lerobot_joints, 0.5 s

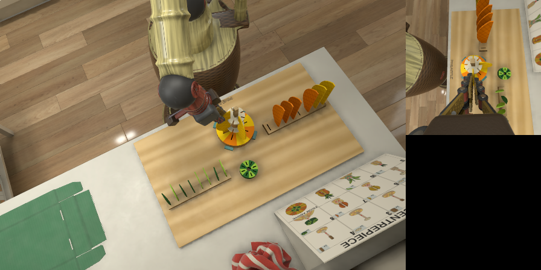R joints 5 -10 28 108 19 63 -125, 426 50 190, -13 30 -95, 94 35 -2, 1. Torso joints 137. Camera 780 29 1028, -34 -4 -94, 12 99 -8
{"j1.pos": 4.5, "j2.pos": -9.5, "j3.pos": 28.1, "j4.pos": 108.2, "j5.pos": 19.0, "j6.pos": 63.5, "j7.pos": -125.0, "grip.pos": 1, "t1.pos": 137.5}

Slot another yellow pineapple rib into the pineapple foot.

{"j1.pos": 4.4, "j2.pos": -9.3, "j3.pos": 28.5, "j4.pos": 108.4, "j5.pos": 19.1, "j6.pos": 62.6, "j7.pos": -125.1, "grip.pos": 0, "t1.pos": 137.5}
